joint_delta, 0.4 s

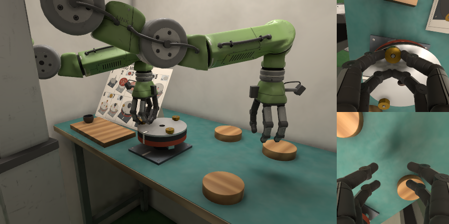R joints 38 -34 89 42 139 120 -112, 373 -429 140, 0 0 -100, -84 -55 0, 49, tips 18 -33 147, 18 33 146, -18 33 147, -18 -32 147. L joints -37 -29 66 64 44 -125 -103, 365 -16 109, 0 0 -100, 100 -7 0, 21, tips 19 18 147, 18 -19 147, -18 -6 142, -18 4 142. Torso joints 792. Base. Camera -304 -528 406, 81 50 -30, 52 -85 -2

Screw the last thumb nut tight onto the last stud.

R500499501501500500500501i500500500m500500500r500500500 L497498488520507488387485t500470484i500540477m500525484r500474482 B500500500
